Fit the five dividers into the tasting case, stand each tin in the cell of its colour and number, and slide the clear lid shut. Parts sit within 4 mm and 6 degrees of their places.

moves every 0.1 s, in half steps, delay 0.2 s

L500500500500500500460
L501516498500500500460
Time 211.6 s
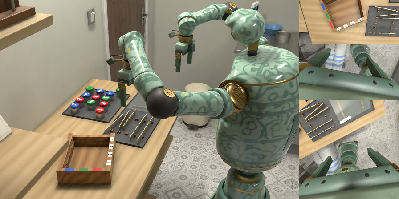C529 R542666634501600500553499585110e598610680 L485657539500600501553500585110e509625474

L503540500500500500460
R501498498 L501570498500500500460
L500596500500500500462
L501612498
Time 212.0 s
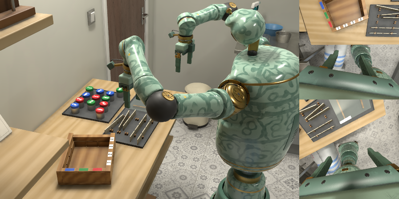C529 R542666634501600500553499585110e598610680 L485663539500600500553500585049e509627473

L501616498500500500500
L501614498
L501608498500500500500
L501590498
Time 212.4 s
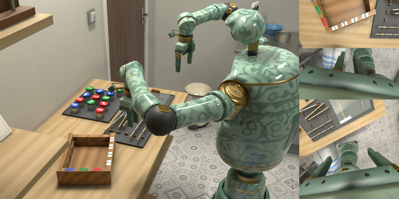C529 R542666634501600500553499585110e598610680 L485688539500600500553500585026e508637470

L501564498
L503536500
L502512501
hold
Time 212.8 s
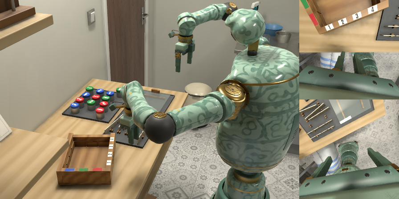C529 R542666634501600500553499585110e598610680 L485706539501600500553500585026e508644470

L500498500
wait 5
L501496498
R503498500
Re502506501 L502498501e499504502
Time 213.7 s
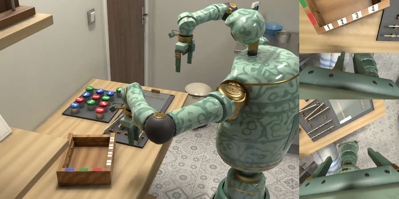C529 R542666634501600500553499585110e598610680 L485706539500600500553499585026e508644470

Re501512498 L502498501e497514500
R500498500e501516498 Le498524499
Re501516498 Le498528499
Re501518498 Le497528500
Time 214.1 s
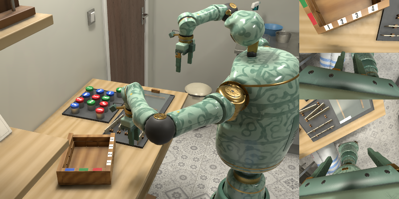C529 R543666634501600500553499585110e598612680 L485706539500600500553500585026e508645469

Re498520499 Le496532499
Re498520499 Le494532501
R500498500e498518499 Le496528502
Re498518499 L502500501e495526503
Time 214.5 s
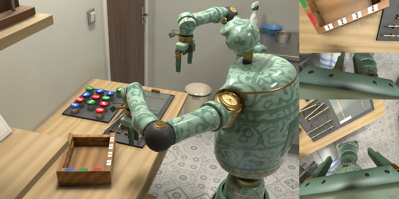C529 R542666634501600500553499585110e598616680 L485706539500600500553500585026e507652469

Re498514499 Le495522503
R500502500e498512499 L500502500e496516502
Le499508502
hold
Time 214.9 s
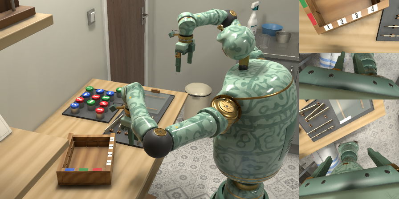C529 R542666634501600500553499585110e598620679 L485706539500600500553500585026e506658469

hold
hold
hold
R517516517500516500500 L501506521500512500500
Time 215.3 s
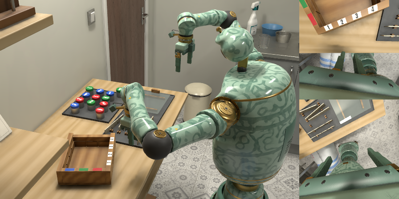C529 R542666634501600500553499585110e598620679 L485706539500600500553500585026e506659469

R536532535500536500500 L501512545500524500500
R553548555499552502500 L505518572499536502500
R564560567500564500500 L504522589499546502500
R572564570498572499500 L503526596500550500500
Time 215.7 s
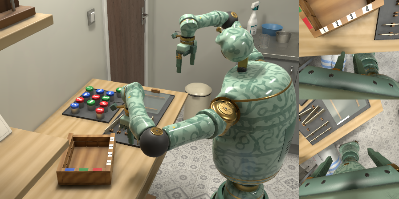C529 R545668636501600501560499580110e602623683 L485707542500600500558500582026e503658473

R573564571500574500500 L503526596503552500500
R572566573500574500500 L505526598503554500500
R573566571500574500500 L503526599502554501500
R573566571501574498500 L502528601502552501500
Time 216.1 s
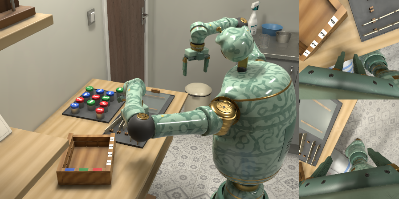C529 R561683653500600500594500535110e620635695 L486713564500600500585500553026e492657491

R572566573501572498500 L503528599502552501500
R572564570501570498500 L502526598502554501500
R567560566501566498500 L502526598503554500500
R553546552501552498500 L503526593503550500500
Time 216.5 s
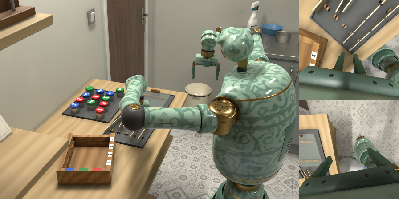C529 R576698669499600500598500479110e643650699 L487719586500600500599500515026e486661513

R536530535501536498500 L502524588502546501500
R517514517501518498500 L502518567502536501500
L501512543502524501500
L499504520502512501500
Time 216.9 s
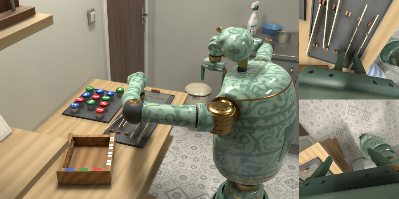C529 R588709680500600499582500442110e659662696 L488725606500600500597500477026e486667533

hold
hold
hold
hold
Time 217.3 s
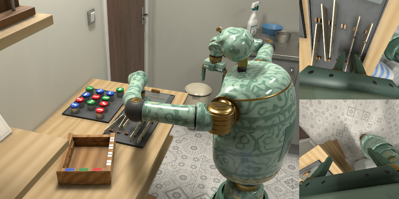C529 R588709681500600500581500441110e659663696 L488727612500600501594500466026e488669539

L500500500
L498500499
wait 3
L505514497501500498500
L509530495
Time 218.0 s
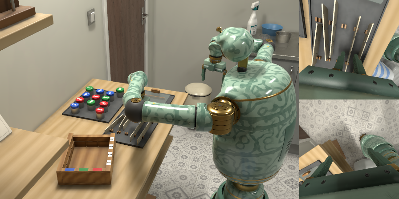C529 R588709681500600500581500441110e659663696 L488727612500600501594500466026e488669539

L505536497
L501532498
L503522500
L503512500500502500474
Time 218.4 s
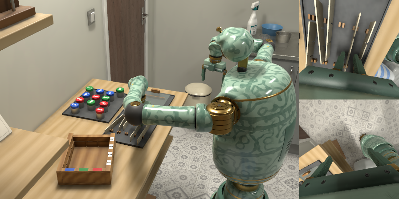C529 R588709681500600500581500441110e659663696 L489733612501600502594500466026e488673538

hold
hold
hold
L501496498
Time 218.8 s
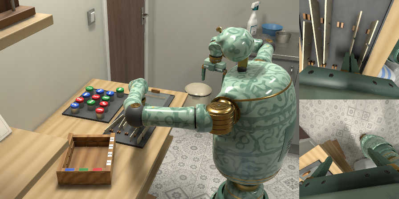C529 R588709681500600500581500441110e659663696 L489736612501600502594500465002e488675538

L501480498
L500460500
L498436499
L493424489500498500500
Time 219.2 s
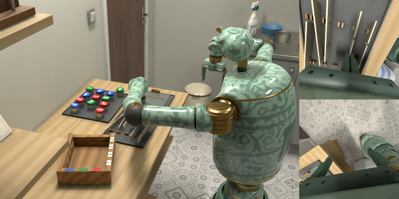C529 R588709681500600500581500441110e659663696 L489733612501600502594500465002e488674538

L474438460
L451460428498496499500
L439480410500494497500
L435494407498494499500
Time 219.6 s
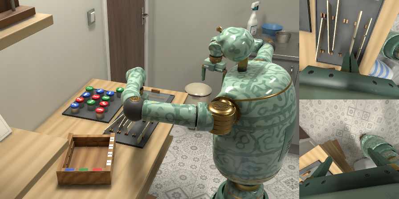C529 R588709681500600500581500441110e659663696 L485719606500600502594500466002e487665534

L436502408498494499500
L436502408500494500500
L435500407499496502500
L435500407499496502500
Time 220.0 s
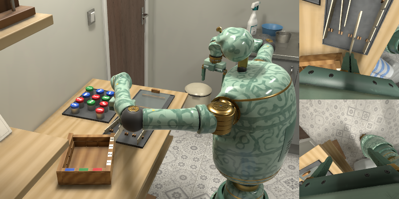C529 R588709681500600500581500441110e659663696 L470718586502600502596499471002e486665516

L437502406500494500500
L437502406500494500500
L438500409500494500500
L443500419497494500500
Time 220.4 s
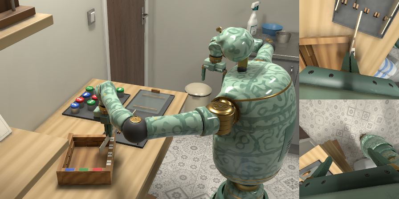C529 R588709681500600500581500441110e659663696 L455718565501600502597499475002e488667501

L456500437
L472498459499498502500
L487498481
L497498495
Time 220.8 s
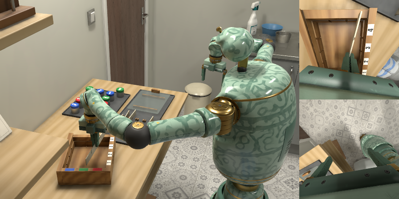C529 R588709680500600500581500441110e659663696 L444719550501600501597499478002e490668494

hold
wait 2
L501514498
L501528498500496503500
L503524500500486503500
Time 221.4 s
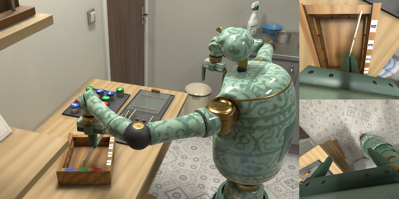C529 R588709681500600500581500441110e659663696 L442718548501600501598499478002e491668493

L503514500500476500500
L501510498500472500500
L500512500500472500500
L500512500500484500500
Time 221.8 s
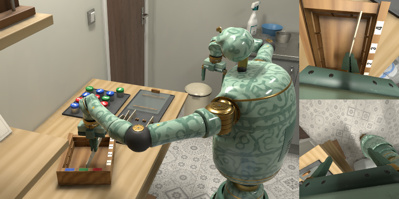C529 R588709680500600500581500441110e659663696 L443723548500600501599500488002e491670493

L500512500500494500500
L501520498
L501530498
L500534500
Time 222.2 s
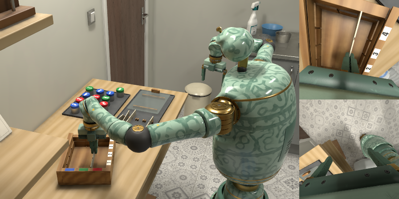C529 R588709681500600500581500441110e659663696 L442726548500600501600500501002e491670493

L502534501
L502520501
hold
L501500498
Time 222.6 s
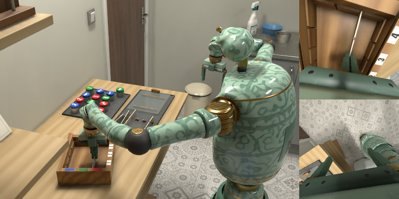C529 R588709681500600500581500441110e659663696 L443734548500600501600500502002e491673493

hold
L501500498500500500524
hold
hold
hold
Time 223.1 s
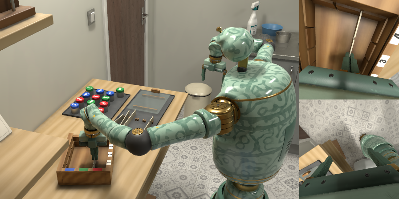C529 R588709681500600500581500441110e659663696 L443734548500600501600500501002e491674493

L500494500
L500470500
L503444503
L514426514500504500500
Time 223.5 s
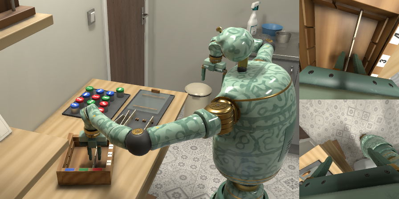C529 R588709681500600500581500441110e659663696 L443734548500600501600500501026e491674493

L530424533500506500500e495462509
L554456560500510500500
L576494581500514500500
L585512592500516500500
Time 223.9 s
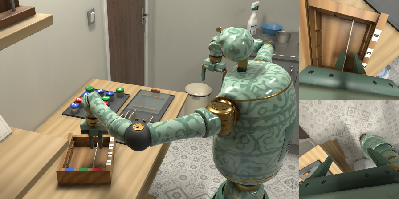C529 R588709680500600500581500441110e659663696 L446720551500600501600501499026e491667493

L585514594501516498500
L585514594501516498500
L587514593501516498500
L587512593501518498500
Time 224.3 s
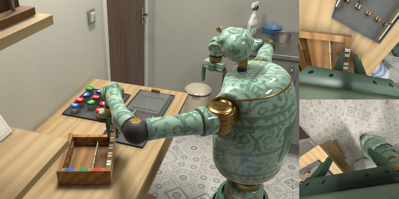C529 R588709681500600500581500441110e659663696 L464720570499600501599501488026e488667501

L585512594501516498500
L582512592501516498500
L579512584500516500500
L563508565500512500500
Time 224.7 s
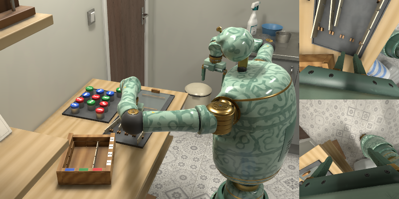C529 R588709681500600500581500441110e659663696 L483723591500600502597500475026e486667517

L541504545501508498500
L519502521
L506500505
hold
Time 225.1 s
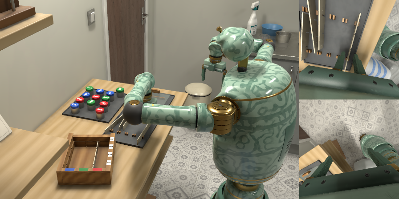C529 R588709681500600500581500441110e659663696 L497725606501600501594500466026e486668533

hold
L498518499
L498536499
L501542498
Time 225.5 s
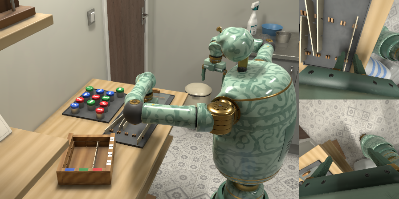C529 R588709681500600500581500441110e659663696 L498726606501600502594499466026e487668533

L501540498
L500528500
L500514500502500501474
hold
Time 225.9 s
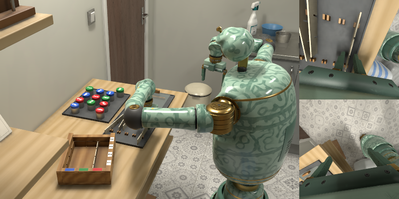C529 R588709681500600500581500441110e659663696 L497735606501600502594499466026e487674533

hold
hold
L501496498
L501480498
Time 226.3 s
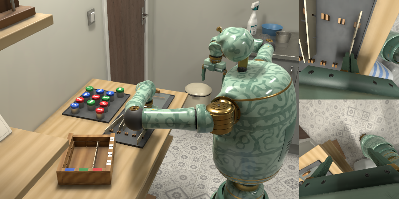C529 R588709681500600500581500441110e659663696 L497736606501600502594500466002e487675533

L500458500
L497430497
L491416490
L461430462498498499500
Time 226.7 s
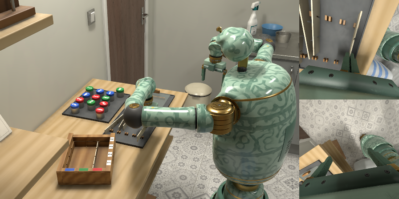C529 R588709681500600500581500441110e659663696 L497729606501600502594500466002e487672533

L427456434498496499500
L409480419500494500500
L404496415499494502500
L406502416499494502500
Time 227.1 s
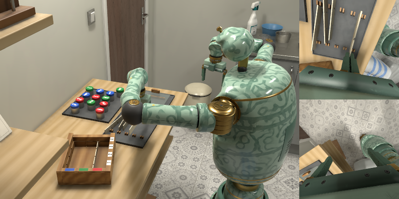C529 R588709681500600500581500441110e659663696 L486716596501600502595500468002e486663525

L407502415499494502500
L405500413499496502500
L404500415499496502500
L406500416499494502500
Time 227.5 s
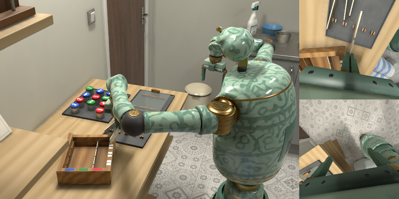C529 R588709681500600500581500441110e659663696 L464717578500600502596500472002e487665509

L406500416499494502500
L407500418500494500500
L413500423499494502500
L433500439
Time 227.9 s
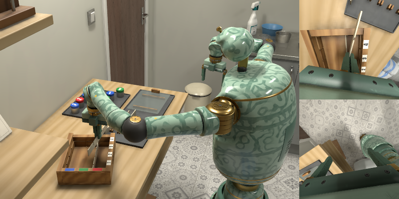C529 R588709681500600500581500441110e659663696 L443717559501600501597500476002e488667502

L454500459499498502500
L477500481
hold
hold
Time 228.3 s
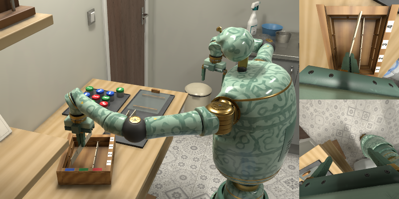C529 R588709680500600500581500441110e659663696 L429717547501600501598500479002e488668503

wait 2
L500498500
L500508500
L499528502
L499534502500492500500
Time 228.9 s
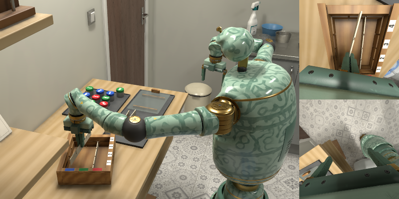C529 R588709681500600500581500441110e659663696 L429717547500600501598500478002e488668504

L500524500500480503500
L501514498500472503500
L501512498500472500500
L500512500500478500500
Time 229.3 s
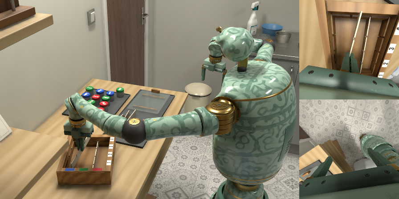C529 R588709681500600500581500441110e659663696 L429723548499600501599501486002e488670504

L500510500
L501514498500498500500
L503524500
L502534501
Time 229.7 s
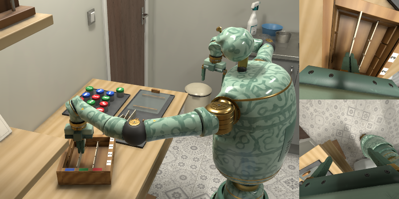C529 R588709681500600500581500441110e659663696 L429726548499600501600501501002e488671504

L500536500
L500526500
L500512497
hold
